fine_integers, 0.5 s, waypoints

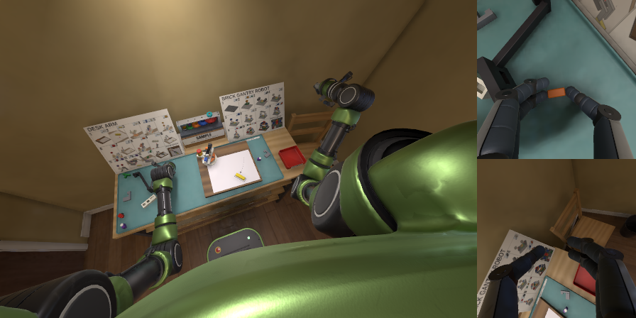R 537 -583 409, 50 -48 -72, -85 -44 -29, 34, tips 0 -26 145, 12 25 146, -12 25 147. L 594 263 25, 21 45 -87, 78 -61 -13, 25, tips 0 23 146, 12 -19 147, -12 -20 147. Base. Camera 97 -24 890, 47 -16 -87, -33 -94 0
53721,-58254,40944,23191,-15877,11119,3425,0,-2627,14531,1151,2488,14635,-1152,2528,14669,59422,26294,2543,-24940,-11543,-5620,2536,0,2258,14551,1152,-1943,14689,-1151,-2032,14683,0,0,0

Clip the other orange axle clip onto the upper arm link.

53698,-58239,40964,23189,-15877,11122,3426,0,-2675,14527,1151,2497,14629,-1151,2507,14667,59317,26329,2443,-24929,-11531,-5571,120,0,766,13998,1152,-724,14270,-1152,-758,14215,-5,-2,0
